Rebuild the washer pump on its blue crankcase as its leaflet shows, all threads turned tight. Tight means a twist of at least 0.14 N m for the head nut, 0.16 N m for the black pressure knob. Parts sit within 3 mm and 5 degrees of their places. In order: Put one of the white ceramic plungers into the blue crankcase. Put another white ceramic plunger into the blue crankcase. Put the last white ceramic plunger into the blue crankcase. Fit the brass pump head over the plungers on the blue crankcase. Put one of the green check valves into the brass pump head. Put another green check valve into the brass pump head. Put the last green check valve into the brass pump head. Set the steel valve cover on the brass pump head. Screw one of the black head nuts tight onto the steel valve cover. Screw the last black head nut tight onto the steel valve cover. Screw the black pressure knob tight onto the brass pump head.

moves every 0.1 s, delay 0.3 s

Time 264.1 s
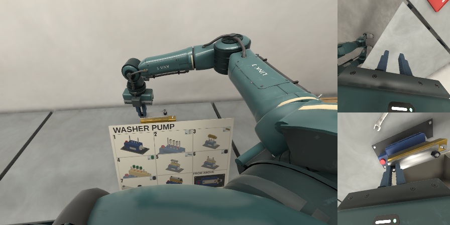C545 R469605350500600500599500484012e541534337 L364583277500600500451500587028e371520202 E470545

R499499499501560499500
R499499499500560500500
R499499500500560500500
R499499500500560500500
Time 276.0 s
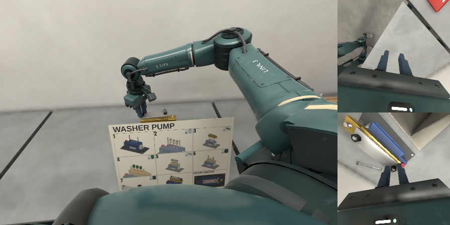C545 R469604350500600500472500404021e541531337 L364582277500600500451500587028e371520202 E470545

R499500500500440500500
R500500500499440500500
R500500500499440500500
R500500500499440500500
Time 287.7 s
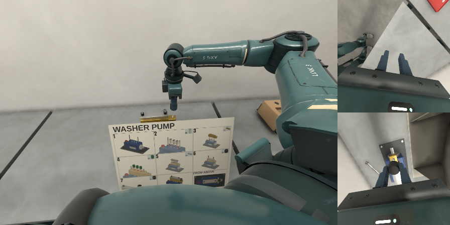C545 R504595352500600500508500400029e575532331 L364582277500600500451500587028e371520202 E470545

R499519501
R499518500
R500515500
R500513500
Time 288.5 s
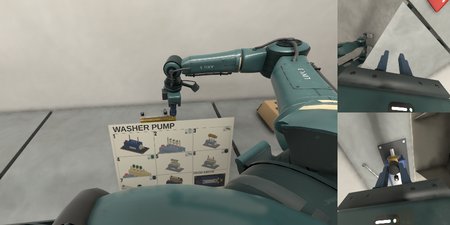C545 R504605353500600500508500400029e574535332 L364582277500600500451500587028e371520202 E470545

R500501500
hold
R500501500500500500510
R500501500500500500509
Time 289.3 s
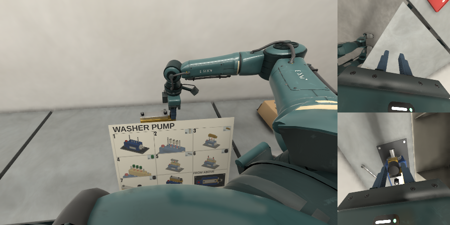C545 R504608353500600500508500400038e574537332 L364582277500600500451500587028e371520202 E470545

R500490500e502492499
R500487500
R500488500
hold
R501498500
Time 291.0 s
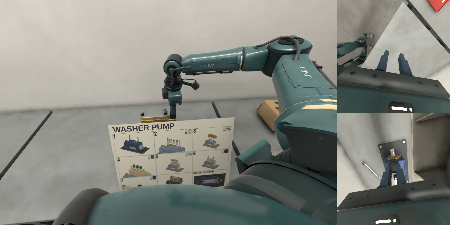C545 R504603353500600500521500402014e575534332 L364582277500600500451500587028e371520202 E470545

R500500500499444500500
R500500500500444500500
R500501500500444500500
R500500500500444500500
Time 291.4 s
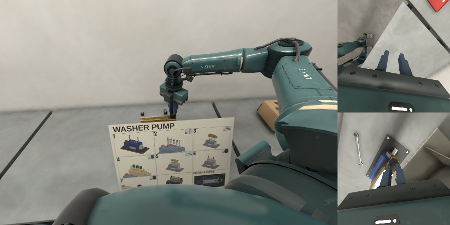C545 R504603353500600500584500446014e575535331 L364582277500600500451500587028e371520202 E470545

R500500500499444500500e500499500
R500500500499444500500
R500500501500448500500
R500503500500467500500
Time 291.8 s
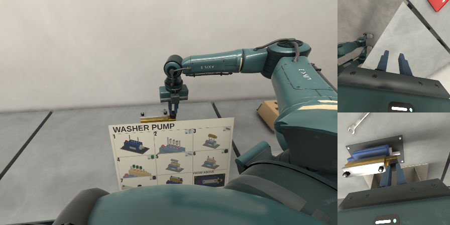C545 R504604353500600500594500534014e575535332 L364582277500600500451500587028e371520202 E470545

R500506500500491500500
R500505500500521500500e500500500
R500506500500545500500e500499500
R500506500500558500500e500500500
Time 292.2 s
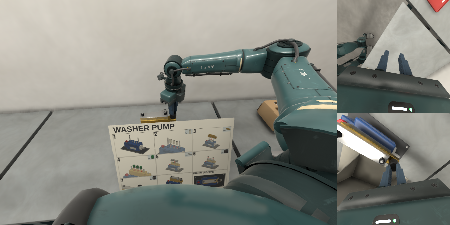C545 R504604353500600500559500580014e575536332 L364582277500600500451500587028e371520202 E470545

R500506500500560500500e500501500
R500506500500560499500e498501501
R500506500500560499500e498501501
R500506500500560500500e500501500
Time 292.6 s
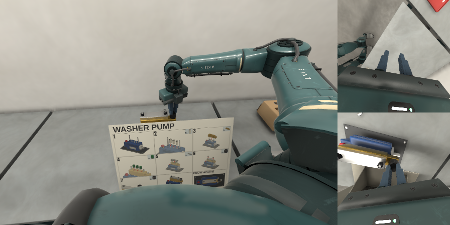C545 R504604353499600500591500541014e575535332 L364582277500600500451500587028e371520203 E470545

R500506500500560500500
R500506500500560500500
R500506500500560500500
R500506500500560500500
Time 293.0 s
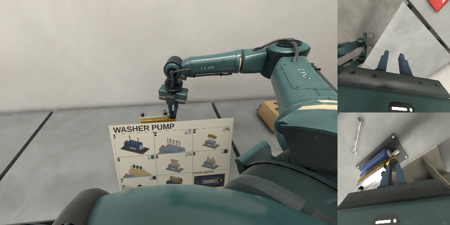C545 R504604353500600501591500459013e575535332 L364582277500600500451500587028e371520203 E470545

R500506500500560499500e497500501
R500506500500560499500e497498501
R500506500500560500500e500499500
R500506500500560500500
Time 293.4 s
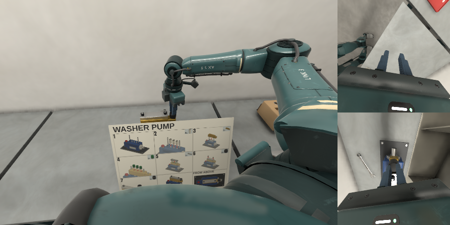C545 R504604353500600500519500402013e575535332 L364582277500600500451500587028e371520203 E470545

R500506500500560500500
R500506500500560499500
R500506500500560499500
R500506500500560499500e497499501
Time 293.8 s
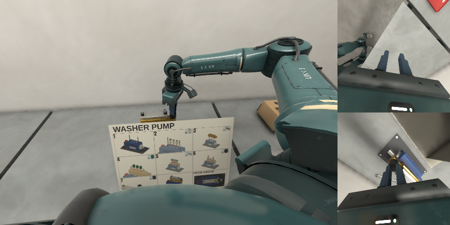C545 R504604353500600500438500421013e575535332 L364582277500600500451500587028e371520203 E470545

R500506500500560500500
R500506500500560500500
R500506500500560499500
R500506500500560499500
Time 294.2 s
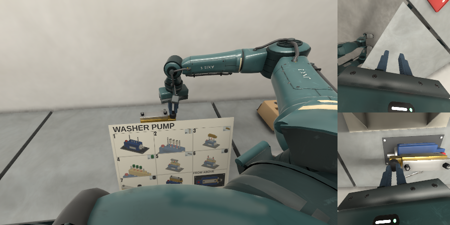C545 R504604353500600500400500494013e575535332 L364582277500600500451500587028e371520203 E470545

R500506500500560499500e500499500
R500506500500560500500e500498500
R500505500500556500500
R500502500500536500500
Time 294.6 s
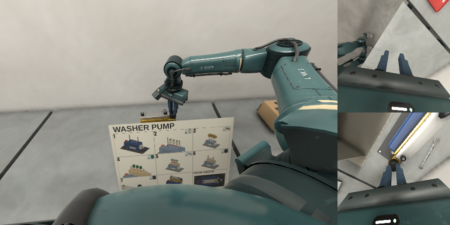C545 R504604353500600500430500571013e575535332 L364582277500600500451500587028e371520203 E470545

R500499500499511499500
R500499500499480500500
R500499500500456500500
R501500500500444500500
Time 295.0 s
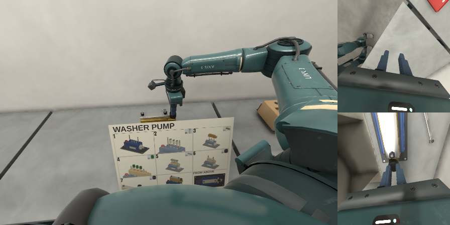C545 R504604353500600500484500599013e575535332 L364582277500600500451500587028e371520203 E470545

R500500500500441500500e500499500
R500500500500440500500
R500500500499440500500
R500500500499441500500
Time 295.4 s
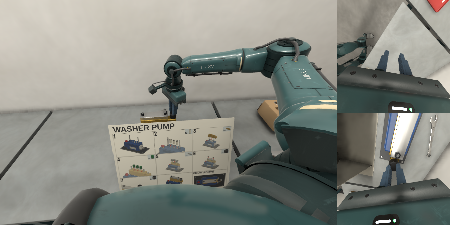C545 R504604353500600500438500578014e575535332 L364582277500600500451500587028e371520202 E470545

R499500500499441501500e499497500
R500500500500441501500
R500500500500441500500
R500500500500441500500
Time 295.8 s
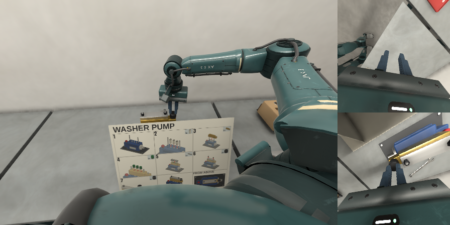C545 R504604353501600500400501503014e575536332 L364582277500600500451500587028e371520202 E470545

R500500500500441500500
R500500500499441500500e500498500
R500500500499441500500
R500500500499441501500
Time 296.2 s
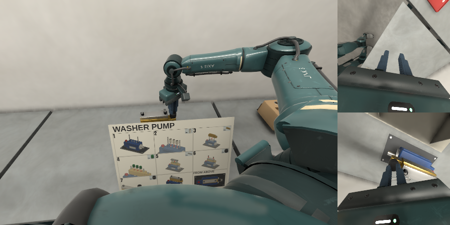C545 R504603353500600500432500427014e575535332 L364581277500600500451500587028e371520202 E470545

R500501500500441500500
R500500500500441500500
R500500500499441500500e500498500
R500500500499441500500
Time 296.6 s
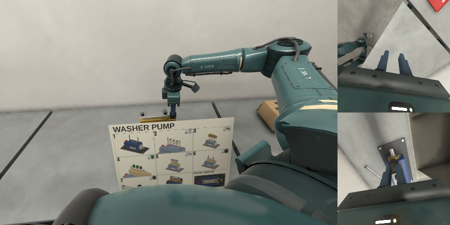C545 R504604353500600500521500402014e575535332 L364582277500600500451500587028e371520202 E470545

R500500500500440501500
R500500500500440501500
R500500500499441500500e500500500
R500500500499441500500
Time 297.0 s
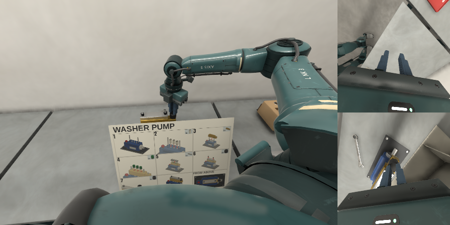C545 R504604353500600500582500443014e575535332 L364582277500600500451500587028e371520202 E470545

R500500500500441500500
R500500500500441500500e500499500
R500500500500445500500
R500500500500465500500
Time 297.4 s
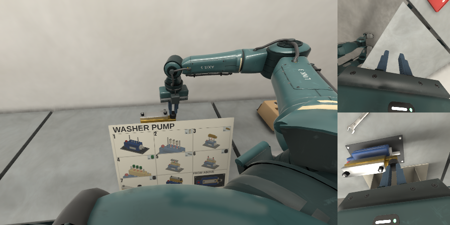C545 R504604353500600500597500526014e575536332 L364582277500600500451500587028e371520202 E470545

R500501500500486500500
hold
R500500500
R500500500
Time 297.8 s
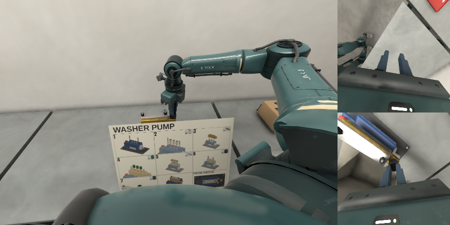C545 R504604353500600500554500584014e575536332 L364582277500600500451500587028e371520202 E470545

R500503500
R500506500500504500500
R500505500500524500500
R500506500500546500500e499499500
R500506500500557499500
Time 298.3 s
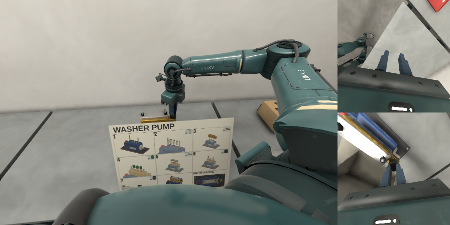C545 R504605353500600500553500585014e575536332 L364582277500600500451500587028e371520202 E470545

R500506500500560499500
R500506500500560500500
R500506500500560500500
R500506500500560500500e500499500
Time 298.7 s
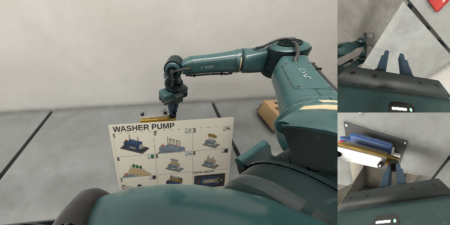C545 R504604353500600501589500545013e575535332 L364582277500600500451500587028e371520203 E470545

R500506500500560500500
R500506500500560500500
R500506500500560499500
R500506500500560499500
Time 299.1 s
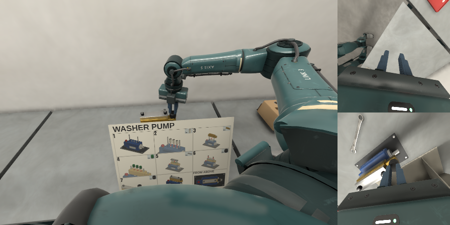C545 R504604353499600501588501452013e575535332 L364582277500600500451500587028e371520203 E470545

R500506500500560500500e500501500
R500506500500560500500e500499500
R500506500500560500500e500499500
R500506500500560500500
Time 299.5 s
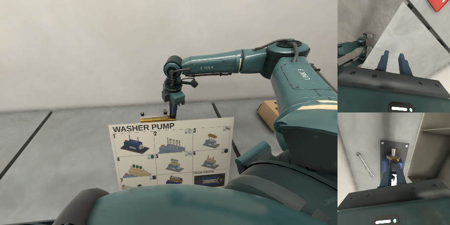C545 R504604353500600500521500402013e575536332 L364582277500600500451500587028e371520203 E470545

R500506500500560500500
R500506500500560499500
R500506500500560499500
R500506500500560499500e500500500
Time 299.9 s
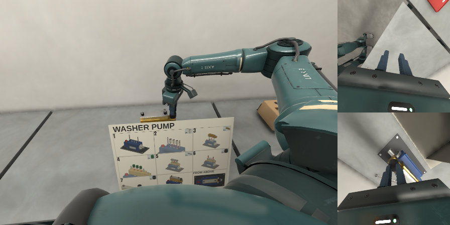C545 R504604353499600500440500420013e575535332 L364582277500600500451500587028e371520203 E470545

R500506500500560500500e500498500
R500506500500560500500
R500506500500560499500
R500506500500560499500
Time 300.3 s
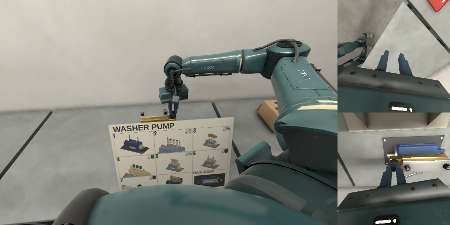C545 R504604353500600500400500493013e575535332 L364581277500600500451500587028e371520203 E470545

R500506500500560499500
R500506500500560500500e500500500
R500505500500556500500
R500502500500536500500
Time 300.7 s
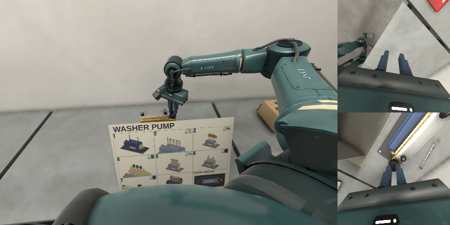C545 R504604353500600500423500563013e575536332 L364582277500600500451500587028e371520203 E470545

R500499500499511499500
R500499500499480499500
R500499500500455500500
R500499500500443501500
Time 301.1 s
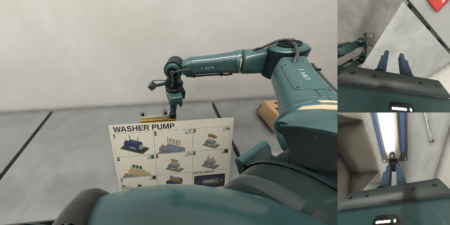C545 R504605353500600500485500599014e575535332 L364582277500600500451500587028e371520202 E470545

R500500500500441501500e499497500
R500500500500441500500
R500500500500441500500
R500500500499441500500
